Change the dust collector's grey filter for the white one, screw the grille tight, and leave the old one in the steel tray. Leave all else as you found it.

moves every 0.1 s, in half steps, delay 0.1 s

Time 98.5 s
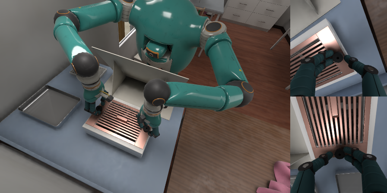C552 R462627328500600501446500416029t500476645i512521647m488523647e428572393 L515628306500600500549500413028t500523646i512478647m488478646e588582320

R502500499498610501500i500501500 L498500501498610501500i500499500
R500500500501612502500i500499500 L498500501498612501500
R502500499501612502500 L498500501500612500500
R500500497500612503500 L498500501500612500500
R499500498500610503500e502492499 L498500501500612500500
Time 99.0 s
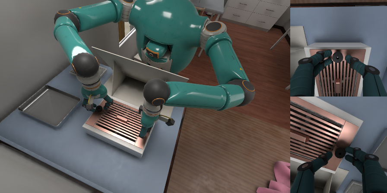C552 R462627328500600501401500516032t500476645i512524647m488524647e428572393 L515628306500600500439500421032t500525646i512476647m488476646e587581320

R499500498498610501500 L498500501500610500500
R499500498498612501500 L500500503500610500500
R499502498501612502500 L500500503498612501500
R499500498501612502500 L500500500498612501500
R500498500498610501500 L501500502500610500500
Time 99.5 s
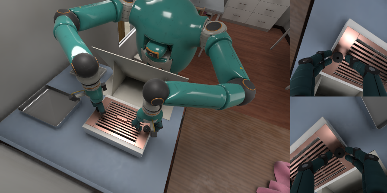C552 R462627328500600500456500590031t500476645i512524647m488524647e428571393 L514628306500600500400500503032t500525646i512476647m488476646e587580320

R498500501498610501500 L501500502500610500500
R498500501501612502500 L501500502498612501500
R498500501501612502500 L503500500500612500500
R498500501501610502500 L503500500500610500500
R498500501500610503500 L502500499500610500500
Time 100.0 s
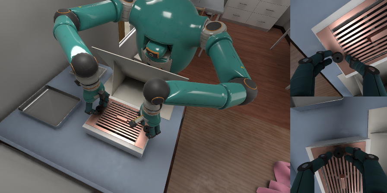C552 R462627328500600500564500577031t500476645i512524647m488524647e428571393 L515628307500600500463500593032t500525646i512476647m488476646e588579320

R498500501500612503500e500492500 L502500499500612500500
R500500500498612501500 L502500499500612500500
R500500500500610500500 L500500500498610501500
R500500503501608502500 L500500500498608501500
R500500503501594502500 L502500499500594500500
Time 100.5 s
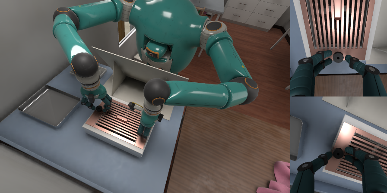C552 R461627328500600500600500493031t500476645i512524647m488524647e428570394 L515628306500600500553500585032t500525646i512476647m488476646e589578320

R501500502498574501500 L502502499500574500500
R500500500500542500500 L500502500500542500500
hold
hold
hold
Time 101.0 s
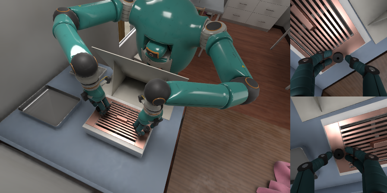C552 R461627328500600501581500442031t500476645i512524647m488524647e428570394 L515628306500600500590500544032t500525646i512476647m488476646e589578320

R500500500500498500500t500504501i500495500m500495500 L500500500500498500500t500495500i500505500m500504500
R500500500500494500500 L500500500500496500500
R500500500500492500500t500504500i500495500m500495500 L500500500500494500500t500495500i500505500m500504500
R500500500500492500500t500506500i500495500m500495500 L500500500500492500500t500495500i500505500m500504500
R500500500500488500500t500501500i500495500m500495500 L500500500500486500500t500495500i500505500m500504500
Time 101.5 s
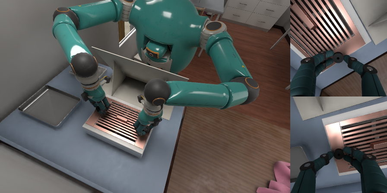C552 R461627328500600501584500446023t500479646i512519647m488519647e428570394 L515628306500600500588500548023t500520646i512481647m488480646e589578320

R500500500500478500500i500495500m500498500 L500500500500478500500t500500499i500501500m500504500
R500502500500460500500t500500499i500494500m500500499 L500500500500460500500t500501499m500504500
R499502498500440500500t500505498i500498499m500497499 L498500501500440500500t500496499i500503499m500501500
R499500498499418498500t500511497i500495498m500493498 L498500501500418500500t500489497i500508497m500504498
R500500497499402498500t500514495i500493496m500490497 L498500501502402499500t500486496i500510497m500507497
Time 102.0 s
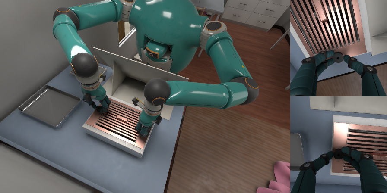C552 R461627328500600500599500489020t500479646i512516647m488517647e428570394 L515628307500600500557500582020t500519646i512482647m488482647e589578320

R500500497500394497500t500515495i500491496m500490497 L498500501502394499500i500509497m500508497
R502500496500394497500t500515494i500490496m500489496 L497500500500392500500t500486495i500510497m500509497
R504500495499392498500t500516494i500489496m500488496 L497500500500392500500t500485494i500511496m500511496e500496500
R505500497499390498500 L499500498500392500500t500484494i500512496m500512496
R505500497500392497500 L498500497500392500500
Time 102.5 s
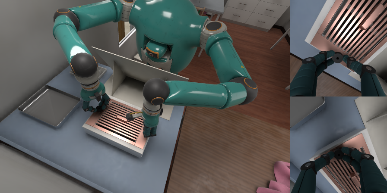C552 R461627328500600500569500572018t500481645i512515646m488517647e428571394 L515628307500600500470500595019t500518646i512482647m488482646e588578320

R508500497500392497500 L498500497500392500500
R508500497500392497500 L499500498500392500500
R509500499500392497500 L500500497500392500500
R509500499500392497500 L500500497500392500500
R508500501500392497500e502494499 L500500497500392500500
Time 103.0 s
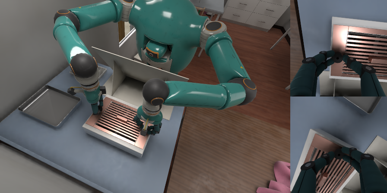C552 R461627328500600501476499597018t500481645i512515646m488517647e428571393 L514628306500600500403500524019t500518646i512482647m488482646e588579320

R508500501500392497500 L500500497500394500500
R510500503500390497500 L500500497500392500500
R508500504500392497500m500486495 L502500499500392500500
R508500504500392497500 L502500499500392500500
R506500505500392497500 L502500499500392500500
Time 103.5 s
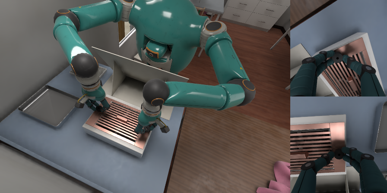C552 R461627327500600500405499530018t500481645i512515646m488517647e428571393 L514628306500600500428500430018t500518646i512482647m488482646e588580320

R506500505500392497500 L502500499500392500500
R503500505500390497500 L503500500500392500500
R503500505502390499500 L503500500501392502500
R503500505502392499500 L503500500501392502500
R501498504500392497500 L503498500502392499500
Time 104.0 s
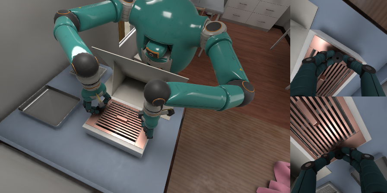C552 R462627328499600500431500428018t500482645i512515646m488517647e428572393 L515628306500600500531500405018t500518646i512482647m488483646e588582320

R501496504500392497500 L501496502502392499500
R500496503502394499500 L500496503500394500500
R500494503502408499500 L501496502500408500500
R500496503502428499500 L501496502500428500500
R500498500500458500500 L500498500500458500500
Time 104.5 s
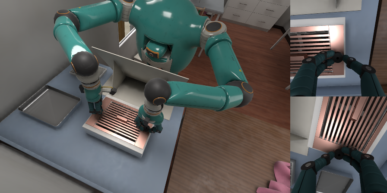C552 R462626328500600500513500401018t500482645i512515646m488517647e428572394 L515627306500600499594500465018t500518646i512482647m488483646e588583320

R500500500500486500500
Rt500512495i500490496m500488495 Lt500487495i500511496m500510496
Rt500510496i500492497m500489496 Lt500489496i500509497m500508497
hold
hold
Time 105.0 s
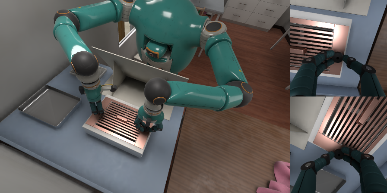C552 R462626328500600500519500402018t500481645i512515646m488517647e428572394 L515627306500600499595500470019t500518646i512482647m488483646e588583320

Re500484500
Re500464503
Re503458500
Re504456502
Re507452503
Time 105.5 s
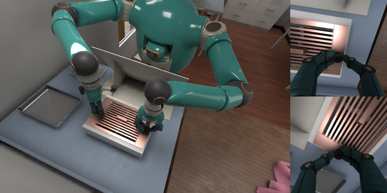C552 R462626328500600500519500402018t500481645i512515646m488517647e428563394 L515627306500600499595500470019t500518646i512482647m488482646e588583320

Re512452499
Rt500512496e511456502
R498500501t500511496e510466500
Re506484498
hold
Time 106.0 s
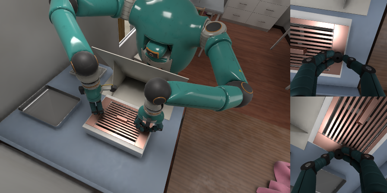C552 R462626328500600500519500402018t500481645i512515646m488517647e431554394 L515628306500600500595500470019t500518646i512482647m488482646e588584320

hold
hold
hold
R498482501500510500500 L500480500500506500500e500482500
R495466503500520500500 L504466499500516500500e506464498
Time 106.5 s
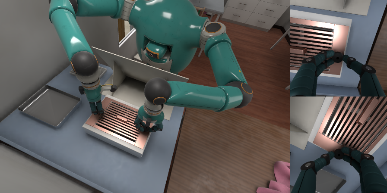C552 R462625328500600500516500401018t500481645i512515646m488517647e431553394 L515626306500600500595500468019t500518646i512482647m488482646e588582320

R484474512500534500500t500512496i500491497m500488496 L519476492500528500500e519464499
R471504521501546502500t500511496i500492497m500490496 L536508484502538499500e536490502
R453530531500560503500 L553534472501546502500e550508504
R440556540501570502500 L568560464500554500500e562520507
R442572539500574500500 L571568461500558500500i500510497m500510497e564524511
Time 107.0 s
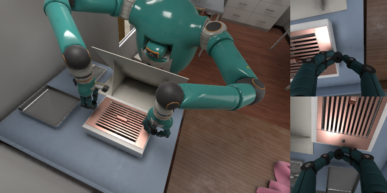C552 R452628335500600500469500405018t500481645i512515646m488517646e425551401 L527630300500600500576500436019t500518646i512482647m488482646e598580321

R453578531498574501500 L566570465500558500500t500487495i500511496m500511496e555522512
R474568519498560501500m500489496 L546564475500546500500t500486495i500513496m500512496
R493550505500540500500t500513496i500491497m500488496 L522552489500534500500t500485494m500512495
R500538500500520500500t500511496i500492497m500489496 L508538497500518500500t500487495i500511496m500510496
R500524500m500490497 L502524499498506501500t500490496i500509497m500508497
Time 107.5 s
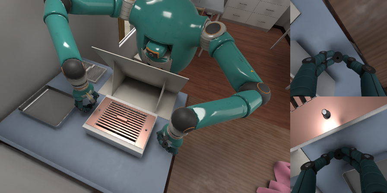C552 R445644339500600500429500430018t500481646i512515646m488517646e421558403 L537645295500600501547501412018t500518646i512482647m488483646e606585323

R501518502i500493497 L500518500
R500516500 L498516501
R500510500 L500510500t500489496
Rt500512496i500493498m500489496 Lt500488496i500510497m500509497
Rt500513495i500491497m500488496 Lt500487495i500511496m500510496
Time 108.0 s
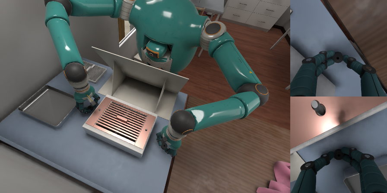C552 R446647340500600500429500430018t500481645i512515646m488517646e421559403 L537648295499600500547500412019t500518645i512482647m488483646e607587323

Rt500515495i500490497m500487496 Lt500485495i500512496m500511496
R499500498m500487495 L499500498500500500500t500485494i500513496m500512496
hold
Rt500515494
R500502500
R500500500
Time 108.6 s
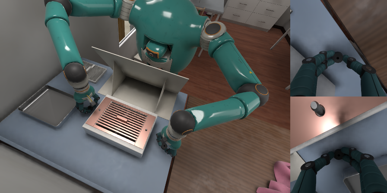C552 R446646340500600500429500430018t500481646i512514646m488517646e421559403 L537648294499600500547500412018t500518645i512482647m488483646e607587323

hold
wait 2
Rt500514495 Li500512496m500511496
Rt500507498i500495498m500494498 Lt500493498i500506498m500505498
Rt500499500i500501500m500501500 Lt500501500i500500501m500499500
Rt500498500i500502500m500502500 Lt500502500i500498500m500498500
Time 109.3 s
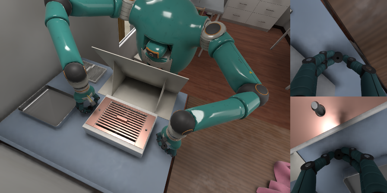C552 R446646340500600500429500429018t500481646i512515646m488517646e421559403 L537648294499600500547500412019t500518646i512482647m488483646e607587323

Rt500497500i500503500m500503500 Lt500503500i500497500m500497500
Rt500497500i500504500m500503500 Lt500503500i500496500m500497500
Rt500493500i500509500m500507500 Lt500505500i500495500m500495500
Rt500495500 Lt500505499
Li500496499
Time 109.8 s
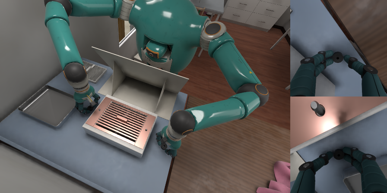C552 R446646340500600500429500429031t500474646i512521646m488523647e421559403 L537648294499600500547500412029t500523646i512477647m488478646e607587323

Lt500501500
hold
R500494500i500501500 L500490500i500501500
R500486500 L501474502502500499500
R500476500498508501500 L500452503502508499500
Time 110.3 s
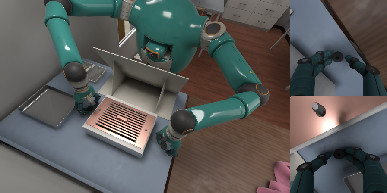C552 R446646340500600500429500429036t500473646i512526646m488526647e421559403 L537646294500600500547500412033t500525646i512475646m488476646e607586323

R500468500497518502500 L493432505500520500500
R500464500492532503500 L472424513500532500500
R498464501488546501500 L444422525500542500500
R500466503486554500500 L421436537500546500500
R500466503486556500500 L405456546500544500500
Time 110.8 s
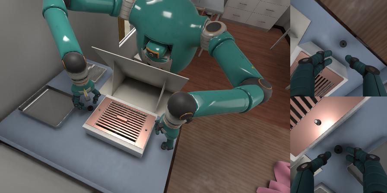C552 R446636340497600492410494457036t500473646i512526646m488526647e419552408 L526626300500600501517501401032t500525646i512476646m488476646e597578321

R500466503484556499500e495468523 L397472549500540500500
R498466501483556497500 L397476549500540500500
R498464501483556497500 L399476548500538500500
R497466502484554494500 L402478546498536501500
R497468502484552494500 L419486538498532501500
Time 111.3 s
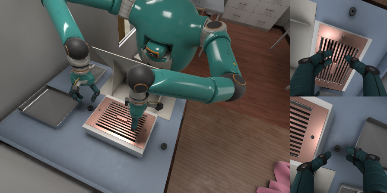C552 R445626340493598479401495509036t500473646i512526646m488526647e417545414 L498619313500600500480500402032t500525646i512476646m488476646e571575322

R496470501485548493500 L439498529500528500500
R496476501488538494500 L463512517500522500500
R497486502492526496500 L481522508500516503500
R498492501495514496500 L495522503500510503500
hold
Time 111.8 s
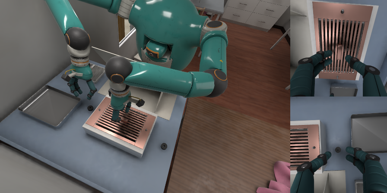C552 R444621340491596472408502539036t500473646i512526646m488526647e416542418 L489622318500600500462500408032t500525646i512476646m488476646e563576324

L500502500500500500500
hold
hold
L500502497t500499500
L502514496t500495500i500504500m500504500
L502528496
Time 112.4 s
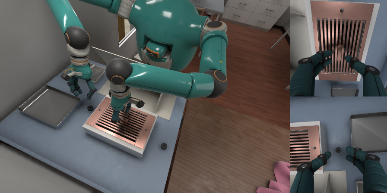C552 R444620340491596472408503539036t500473646i512526646m488526647e416542418 L489623318500600500462500408032t500525646i512476646m488476646e563577324

L502532499t500495500i500504500m500504500
L500528500t500495500i500504500m500504500
L500516500t500495500i500504500m500504500
Lt500495500i500504500m500504500
Lt500495500i500504500m500504500
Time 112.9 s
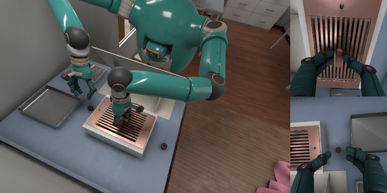C552 R444620340491596472408503539036t500473646i512526646m488526647e416542418 L489629317500600500462500408019t500518646i512481646m488482646e564580324

Lt500495500i500504500m500504500
Lt500500499i500504500m500504500
Lt500501499i500504500m500504500
Lt500494498i500502499m500502499
Lt500483493i500509496m500509496
Lt500475488i500515493m500515493
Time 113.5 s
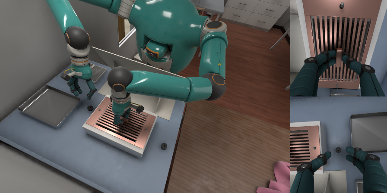C552 R444620340491596472408503539036t500473646i512526646m488526647e416542418 L489629317500600500462500408011t500514645i512486646m488487646e564580324

Lt500474486i500519491m500519491
hold
Lt500476487
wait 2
L500482500
L500464500
L507446495
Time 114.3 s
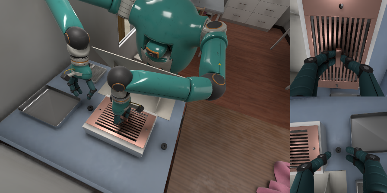C552 R444621340491596472408503539036t500473646i512526646m488526647e416542418 L489626317500600500462500408008t500512645i512487646m488487646e563578324

R502500499e507492495 L516438488
R516498491503500500500 L541444468
R534498483506500498500 L564456449e557466486
R559496470510500497500 L582470436e574464486
R582494456515500497500 L587476433498500501500e576474490
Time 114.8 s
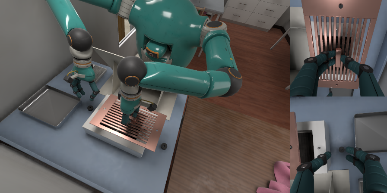C552 R449620337492597475408502539036t500473646i512526646m488526647e419541415 L500614309500600500462500408008t500512645i512487646m488487646e571571322

R600492448516500496500 L589480431494500502500e580484495
R608492445518500494500 L591480432485500503500
R605492444518500494500 L591480435476500507500
R600494448515500494500 L591480435470500509500
R580502460514500495500 L588480437468500511500
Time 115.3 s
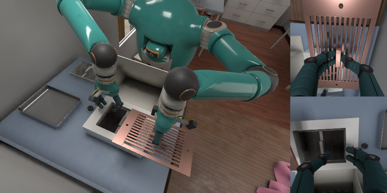C552 R479618321497600493408500540036t500473646i512526646m488526647e444545388 L527608287494598484462483409008t500512645i512487646m488487646e600566321

R553512472510500497500 L583480441468500511500
R530522483508500497500 L570482450474500509500
R514526492505500497500 L554486462480500507500
R503518498 L531492475486500505500
R500506500500500500500 L516494488
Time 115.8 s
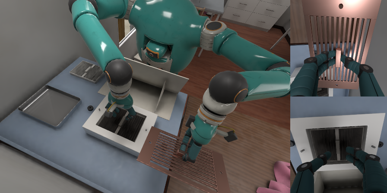C552 R487623317500600500408500540036t500473646i512526646m488526647e453551381 L543605275487592464464461415008t500512645i512487646m488487646e617565326

L505496497497498500500
L502498499
hold
hold
hold
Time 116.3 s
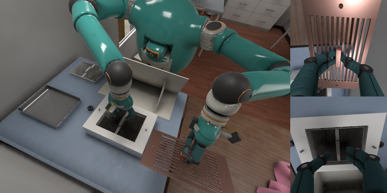C552 R487623317499600500408499540036t500473646i512526646m488526647e453551381 L545604274487592462465460415008t500512645i512487646m488487646e619565327

R499514498t500506499i500496500m500495500
R499528498
R499536498499498498500t500506500i500496500m500495500
R499536498t500505500i500496500m500495500
R500532500500500500500t500504500i500496500m500495500
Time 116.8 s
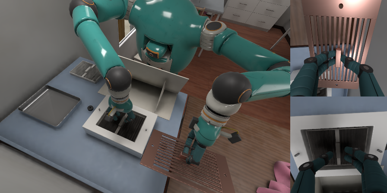C552 R487630316500600499408500539025t500479645i512522646m488521647e452555380 L545604274487592462465460415008t500512645i512487646m488487646e619565327

R501526502t500505500i500496500m500495500
R500514500t500505500i500496500m500495500
R500504500t500504500i500496500m500495500
Rt500505500i500496500m500495500
Rt500505500i500496500m500495500
